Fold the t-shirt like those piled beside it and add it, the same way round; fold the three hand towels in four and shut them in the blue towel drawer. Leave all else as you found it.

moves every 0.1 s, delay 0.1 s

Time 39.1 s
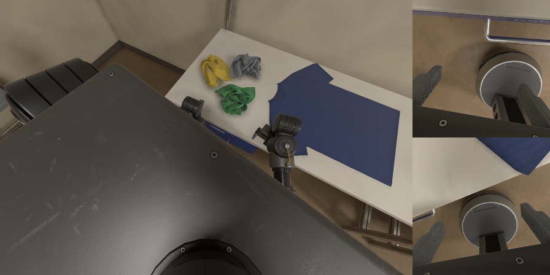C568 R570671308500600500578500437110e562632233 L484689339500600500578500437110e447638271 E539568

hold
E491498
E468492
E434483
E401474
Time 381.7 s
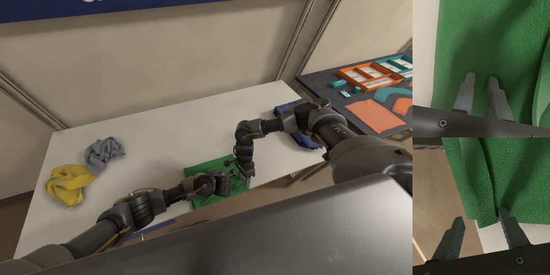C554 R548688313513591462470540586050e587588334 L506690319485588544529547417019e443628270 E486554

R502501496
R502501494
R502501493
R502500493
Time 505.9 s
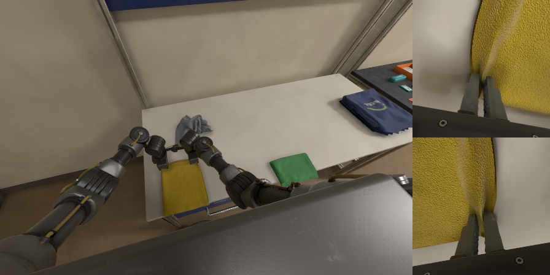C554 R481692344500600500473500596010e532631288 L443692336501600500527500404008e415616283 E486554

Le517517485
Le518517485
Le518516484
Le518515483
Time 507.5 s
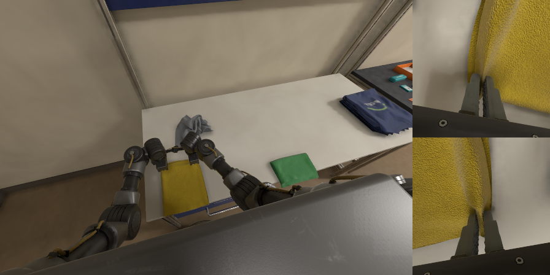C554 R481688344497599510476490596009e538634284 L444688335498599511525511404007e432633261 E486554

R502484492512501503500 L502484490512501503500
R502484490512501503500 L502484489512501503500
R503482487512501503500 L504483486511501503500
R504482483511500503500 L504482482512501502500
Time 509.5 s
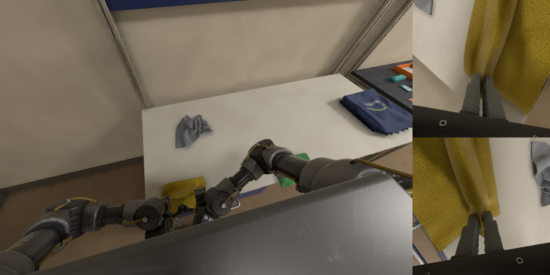C554 R491682300484572567484431570009e553619314 L454682291484572568517570430006e397623263 E486554

L501505496
R500502499
hold
hold
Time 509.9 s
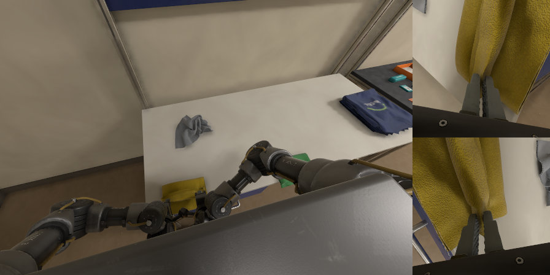C554 R492684298484572567484431570009e552620313 L454684289484572568517570430006e399624263 E486554

hold
R501502497 L500501498
R502504494501500500500 L501503495501500500500
R502506491502500500500 L502505491502500500500
R502506490503500501500 L503506490502500501500
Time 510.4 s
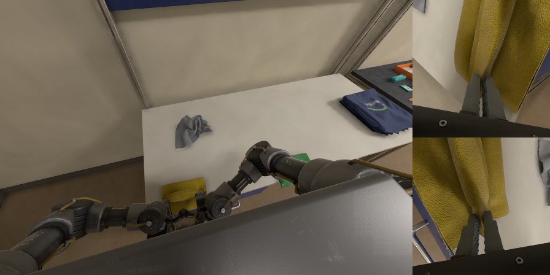C554 R492685297484572568484431570009e551620312 L455685288484572568517570430006e399624263 E486554

R502506490 L502506490502500501500
R502505492 L502505492
R501503495501500500500 L501503496501500500500
L501502498
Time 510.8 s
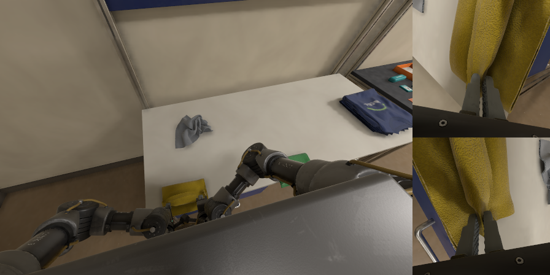C554 R493687293483570569485429568009e548621311 L455687284484570570516572432006e402626263 E486554

R500501500
hold
R500500500
R500499500500500500503 L500499500500500500510
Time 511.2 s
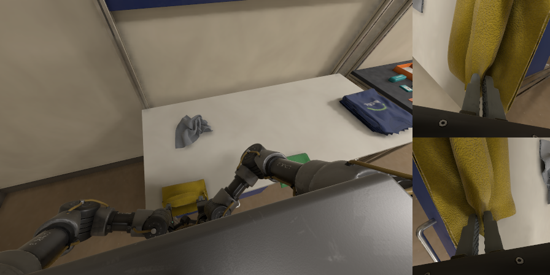C554 R493688293483569570484428568009e547621310 L456687284484569570516572432006e403626263 E486554

R500499501 L500499501500500500506
R500498502500500500511 L499498502500500500518
R500497502 L499497502
R500496501500500500512 L500496501500500500524
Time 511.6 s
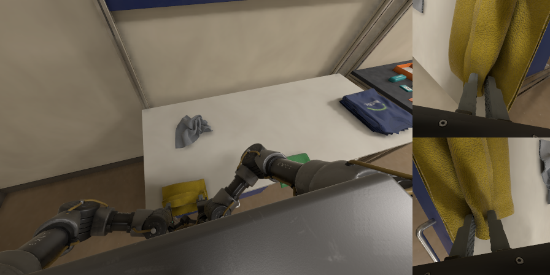C554 R493687293483569570485428568024e547621310 L455687284484569570516572432012e402626263 E486554

R500495500 L500495500
R500493498499500500500 L501493497
R501490495498500500500 L501490494499500500500
R502487492498500499500 L502487492498500499500
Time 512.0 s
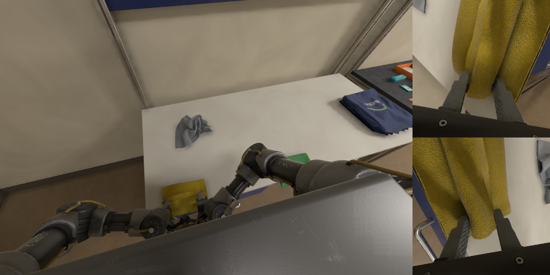C554 R493685293483570570484428568036e548621311 L455685284484570570516572432036e401626261 E486554

R502483491498500499500 L501484492497500499500
R502482493498500499500 L501483493
R501482497 L500482497
R500481502 L500481501
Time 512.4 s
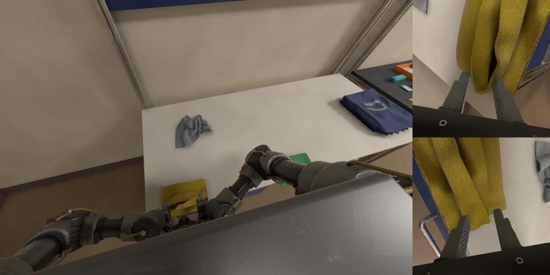C554 R494679290484572568484431570036e552623310 L456679281484572567517569430036e397627255 E486554

R499480505 L499480506
R499484505 L499484506
R499492503
hold
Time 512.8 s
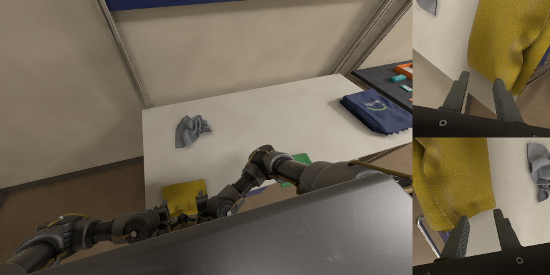C554 R493672291484572567483431571036e555623310 L456672283484572567517569430036e394627251 E486554

hold
hold
hold
B500500497
B501500488
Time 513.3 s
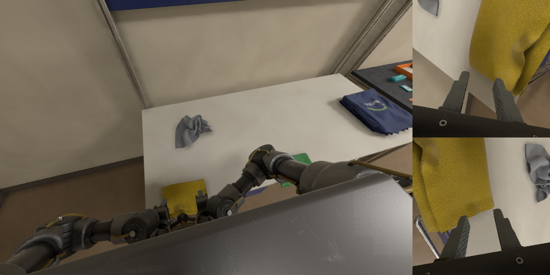C554 R493672292484572567483431570036e555622310 L456672283484572568517569430036e394627251 E486554

L500499500 B503500473
L501499501 B505500458
R501500501 B506500445
B506500434
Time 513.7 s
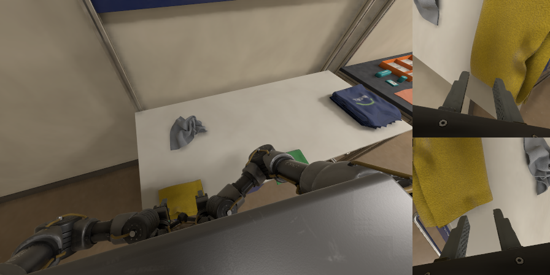C554 R493672292484572567483431570036e555623311 L456672283484572568517570430036e394627252 E486554

B507500428
L501500499 B508499425
B508499425
B507499430
